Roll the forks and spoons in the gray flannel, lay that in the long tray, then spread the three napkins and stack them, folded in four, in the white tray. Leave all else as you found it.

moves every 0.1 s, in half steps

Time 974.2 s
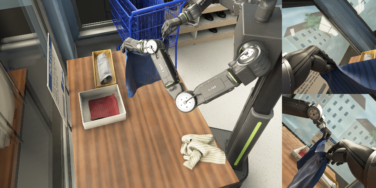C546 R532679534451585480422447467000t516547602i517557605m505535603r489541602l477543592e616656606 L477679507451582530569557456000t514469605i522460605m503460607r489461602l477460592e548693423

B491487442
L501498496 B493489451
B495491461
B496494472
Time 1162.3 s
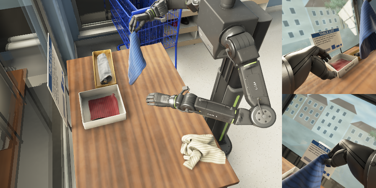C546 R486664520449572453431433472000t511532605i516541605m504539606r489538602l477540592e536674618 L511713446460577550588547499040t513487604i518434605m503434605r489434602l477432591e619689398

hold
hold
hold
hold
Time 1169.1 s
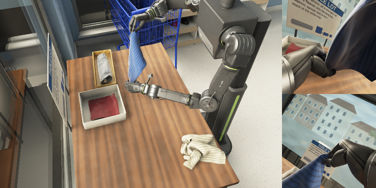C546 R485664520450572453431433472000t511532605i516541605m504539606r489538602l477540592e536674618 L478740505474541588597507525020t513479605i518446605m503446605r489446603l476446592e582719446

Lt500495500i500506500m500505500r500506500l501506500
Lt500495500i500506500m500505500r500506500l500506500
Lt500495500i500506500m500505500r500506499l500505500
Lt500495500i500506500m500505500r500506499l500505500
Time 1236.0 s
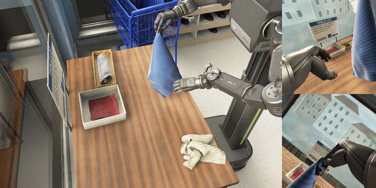C546 R518655508447578467427438470000t512530606i516542605m502540606r489539602l477540591e568665599 L546705460480585548598517511042t513488604i518433605m503433605r489433602l476432592e613643381

hold
hold
R502498501500496500500
R503498503500492500500
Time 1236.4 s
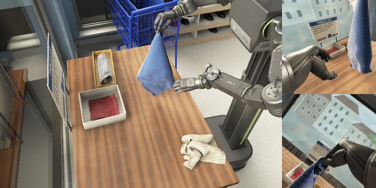C546 R518655507447578467427438470000t512530606i516542605m502540606r489539602l477540591e568665599 L546705460480585548598517511042t513488604i518433605m503433605r489433602l476432592e613643381

R505498505498484501500
R505498505498476501500
R504496507498468501500
R504496507498462501500
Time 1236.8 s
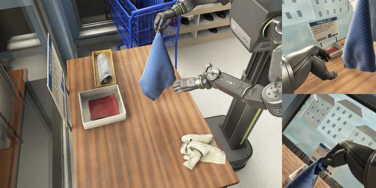C546 R518655508451578460432438462000t512530606i516542605m502540606r489539602l477540591e570663604 L546705460480585548598517511042t513488604i518433605m503433605r489433602l476432592e613643381

R504496507496460501500
R504496507496458501500
R504496507496458501500
R504496507496458501500
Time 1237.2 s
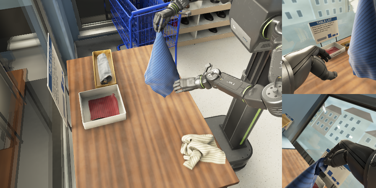C546 R519655508462577449443437448000t512530606i516542605m502540606r489539602l477540591e574656611 L546705460480585548598517511042t513488604i518433605m503433605r489433602l476432592e613643381

R504496507496458501500
R504496507496458501500
R502496507496458501500
R500494508496460501500
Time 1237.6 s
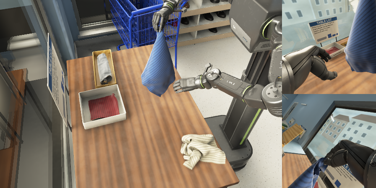C546 R520655509475576440457436436000t512530606i516542605m502540606r489539602l477540591e576647615 L546705460480585548598517511042t513488604i518433605m503433605r489433602l476432592e613643381

R500492506496460501500
R503492505496458501500
R505492504496456501500
R505494504496456501500e477538469
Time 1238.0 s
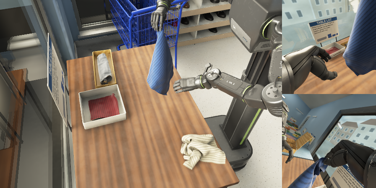C546 R520654510490575434473434429000t512530606i516542605m502540606r489539602l477540591e574649613 L546705460480585548598517511042t513488604i518433605m503433605r489433602l476432592e613643381

R505494504495458503500
R503496503495458503500
R503496503496458501500
R505496504496458501500
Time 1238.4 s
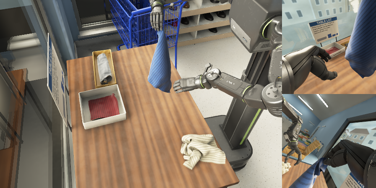C546 R521653511506573432492432427000t512530606i516542605m502540606r489539602l477540591e570654608 L546705460480585548598517511042t513488604i518433605m503433605r489433602l476432592e613643381

R505494504496458501500
R503496503498458501500
R503496503498458501500
R504496501498458501500e460498448
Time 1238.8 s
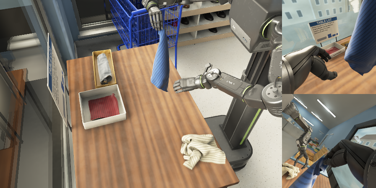C546 R522653511522572434510431428000t512530606i516542605m502540606r489539602l477540591e564656600 L546705460480585548598517511042t513488604i518433605m503433605r489433602l476432592e613643381

R504496501498458501500
R506496500498458501500e458462457
R506496500498462501500e459416476
R506496502498470501500e465386493
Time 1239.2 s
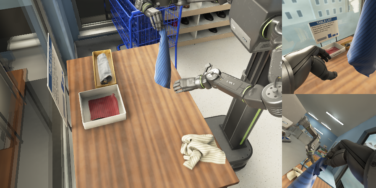C546 R523652511537570439527429434000t512530606i516542605m502540606r489539602l477540591e557651593 L546705460480585548598517511042t513488604i518433605m503433605r489433602l476432592e613643381

hold
R503498505e490450499
R503500503502498501500
hold
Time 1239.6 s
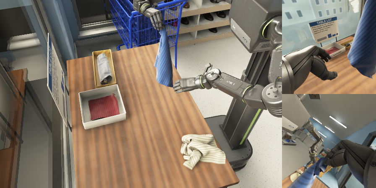C546 R523652512541570442532429437000t512530606i516542605m502540606r489539602l477540591e555640594 L546705460480585548598517511042t513488604i518433605m503433605r489433602l476432592e613643381

hold
hold
hold
hold
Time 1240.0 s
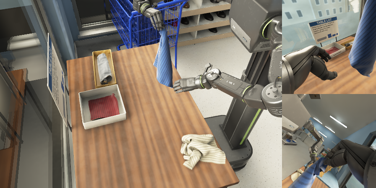C546 R523652512541571442532430437000t512530606i516542605m502540606r489539602l477540591e555640594 L546705460480585548598517511042t513488604i518433605m503433605r489433602l476432592e613643381

hold
hold
hold
hold
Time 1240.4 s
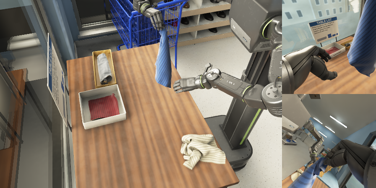C546 R523652512541571442532430437000t512530606i516542605m502540606r489539602l477540591e555640594 L546705460480585548598517511042t513488604i518433605m503433605r489433602l476432592e613643381

hold
hold
hold
hold
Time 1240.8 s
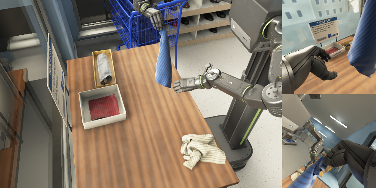C546 R523652512541571442532430437000t512530606i516542605m502540606r489539602l477540591e555640594 L546705460480585548598517511042t513488604i518433605m503433605r489433602l476432592e613643381

hold
hold
hold
hold
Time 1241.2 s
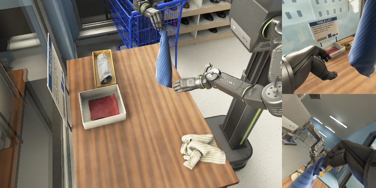C546 R523652512541571442532430437000t512530606i516542605m502540606r489539602l477540591e555640594 L546705460480585548598517511042t513488604i518433605m503433605r489433602l476432592e613643381

hold
hold
hold
hold
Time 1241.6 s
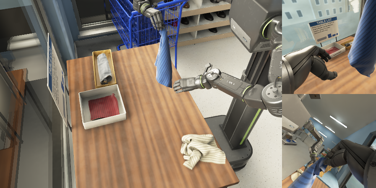C546 R523652512541571442532430437000t512530606i516542605m502540606r489539602l477540591e555640594 L546705460480585548598517511042t513488604i518433605m503433605r489433602l476432592e613643381

hold
hold
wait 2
Ll500499500
R504498501500504500500 L502502501t500506500i500494500m500494499r500494500l500494500
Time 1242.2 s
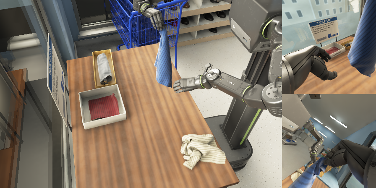C546 R523652512541571442532430437000t512530606i516542605m502540606r489539602l477540591e555640594 L546705460480585548598517511042t513488604i518433605m503433605r489433602l476431592e613643381

R502498501500508500500 L500504500502500501500t500507500i500493500m500493499r500493500l500493500
R502496501500514500500e512514516 L498510501504502501500m500494500
R502496501502520501500e517522521 L498514501506502500500
R502496501502528499500 L496520501506502500500
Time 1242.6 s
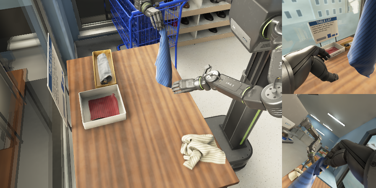C546 R523652511537571440528430434000t512530606i516542605m502540606r489539602l477540591e556641596 L545707460480584550598517511055t513495604i518427605m503426605r489426602l476425592e613644382

R502496499502532499500e528524535 L494524500508502500500
R500496500502536499500 L491526502508502500500
R501496498502536501500e532522536 L493528502510502501500
R500496500502536501500e532520534 L492526500510502501500
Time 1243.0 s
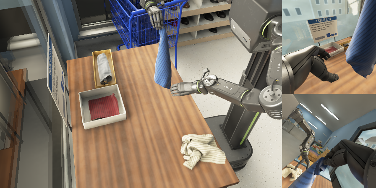C546 R522652511524572435512431428000t512530606i516542605m502540606r489539602l477540591e561644602 L544711460481581555598516510056t513495604i518426605m503426605r489426602l477426592e613647382

R501496498502536499500 L494526500510502503500
R501494498501536498500e530514529 L494526500508502502500
R501494498501538498500 L494528500508502500500
R502496499502536501500 L492528500508502500500
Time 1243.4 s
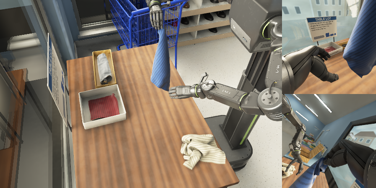C546 R521651510510573432496432427000t512530606i516542605m502540606r489539602l477540591e567646608 L542716460481578559598516510056t513495604i518426605m503426605r489426602l477426592e614652383

R502496499502536501500 L491526502510502501500
R503496497502536501500 L493526502510500501500
R501496496502536499500 L494526500510500501500
R501494496502538499500 L494528500510502501500
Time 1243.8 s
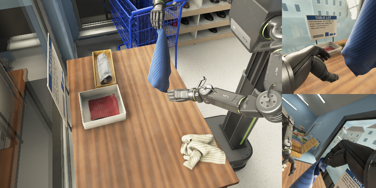C546 R520651510496574433481433428000t512530606i516542605m502540606r489539602l477540591e571644612 L540720461482575564598515510056t513495604i518426605m503426605r489426602l477426592e614656385

R501496496502536499500 L494528500508502500500
R501496496502536501500 L492528500508502500500
R499496498502536501500 L492526500508502500500
R501494498502534501500 L492524500508502502500
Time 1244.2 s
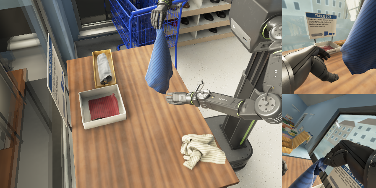C546 R519651509482575436465435433000t512530606i516542605m502540606r489539602l477540591e574637616 L539725461483572568598515509056t513495604i518426605m503426605r489426602l477426592e615662386

R505494497502530499500 L494522500508500502500
R507494496502526499500e500474500 L496522501508500502500e508524510
R504494495502530499500 L495524503508502500500e508534517
R499494496502534501500 L493526502508502500500e511540520
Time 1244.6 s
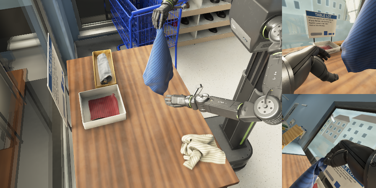C546 R520650509473576441454436438000t512530606i516542605m502540606r489539602l477540591e574631616 L537729461483568571599515509056t513495604i518426605m503426605r489426602l477426592e617667389

R495494496502538501500 L491528502508502500500e517548523
R497492497500538500500 L492526500510502501500
R499492496500538500500 L494526500510502503500
R500492494502538501500 L494526500510502501500
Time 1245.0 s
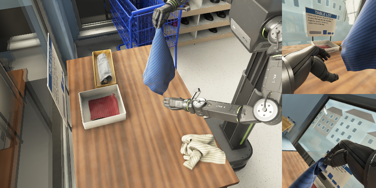C546 R518649509462577449442437449000t513530606i516542605m502540606r489539602l477540591e572637615 L536733462484564575599515508056t513495604i518426605m503426605r489426602l477426592e620675393

R500494494502538501500 L494528500508500500500
R500496494502538501500 L491528502508500500500
R500496494502536501500e464508463 L492528500508500500500
R499496496502536499500 L493526502510502501500
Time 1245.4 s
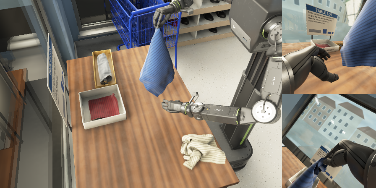C546 R517649508452577459432437462000t513530606i516542605m502540606r489539602l477540591e567640610 L534738462485560578599514508056t513495604i518426605m503426605r489426602l477426592e622682398

R499494496502532499500 L496524501e510540538
R501496496502528501500 L496522501506502502500e510534534
R503496497502520501500 L498516499504500501500e506524524
R502498499502514501500 L499510502504500501500
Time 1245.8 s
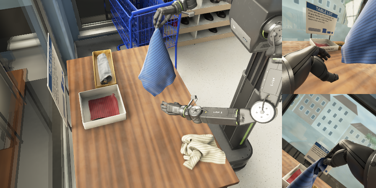C546 R517648507446578468427438472000t513530606i516542605m502540606r489539602l477540591e562641604 L533742462486557581599514507056t513495604i518426605m503426605r489426602l477426592e624688403

R502498499
hold
L500498500
hold
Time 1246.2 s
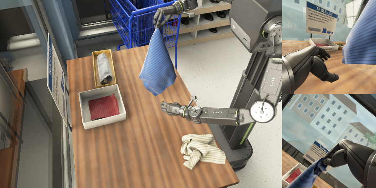C546 R517648507446578469426438473000t513530606i516542605m502540606r489539602l477540591e561641602 L533742462486557581599514508056t513495604i518426605m503426605r489426602l477426592e624689404

hold
hold
hold
hold
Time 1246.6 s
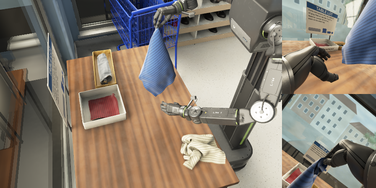C546 R517648507446578469426438473000t513530606i516542605m502540606r489539602l477540591e561641602 L533742462486557581599514508056t513495604i518426605m503426605r489426602l477426592e624688404

hold
hold
hold
hold
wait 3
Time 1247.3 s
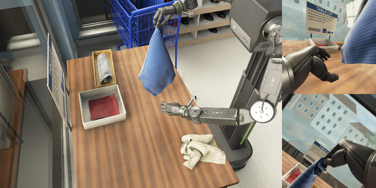C546 R517648507446578469426438473000t513530606i516542605m502540606r489539602l477540591e561641602 L533742462486557581599514508056t513495604i518426605m503426605r489426602l477426592e624688404

hold
hold
hold
hold
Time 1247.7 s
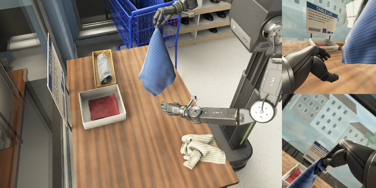C546 R517648507446578469426438473000t513530606i516542605m502540606r489539602l477540591e561641602 L533742462486557581599514508056t513495604i518426605m503426605r489426602l477426592e624688404

R501502502 L502498499498502499500t500496500i500503500m500502500r500502500l500501500
R501508504 L501496498494504500500t500493500i500506500m500505500r500505500l500504500
R500516506501498498500 L497492497487510501500m500505500r500505500l500503500
R502524509501496498500 L493490496484516500500i500504500m500505500r500505500l500500499
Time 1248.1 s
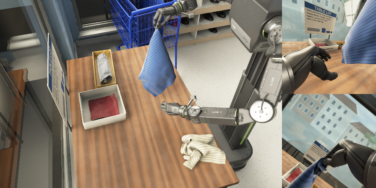C546 R517650508446579469426439473000t513530606i516542605m502540606r489539602l477540591e561642603 L533742462488560579599515504045t513489604i518432605m503431605r489431602l477432593e622687403

R501532513502496499500 L489486495477520500500t500496500m500501500l500500498
R500540515502494499500 L488486492473524499500t500491500i500505500m500502500
R498542516501494498500 L488484492471526500500t500498500i500501500l499498498
R498544516501494496500 L486484490469526500500t500502500l499499499
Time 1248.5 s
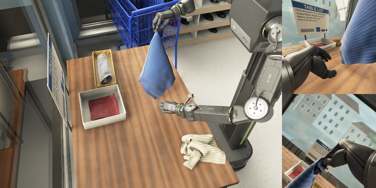C546 R516657510448579468426440470000t513530606i516542605m502540606r489539602l477540591e565644606 L531740460498571570598514488037t513484604i518435605m503433605r489433602l477431592e614679398

R500542516501494496500 L488486492471526500500
R499540518 L487488494470526502500
R499536518501494498500 L490492499474526503500
R499534520501494498500 L489496503478526506500
